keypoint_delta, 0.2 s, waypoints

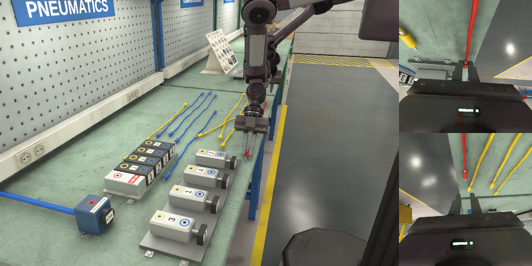R 336 424 1371, 16 81 57, -96 0 27, 22. L 162 483 855, -18 81 -55, 95 0 -31, 12. Base. Camera 510, 0 43 90, 100 0 0

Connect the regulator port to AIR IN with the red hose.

R496517500504500497505500500 L500500500489500503511500496 B500500500
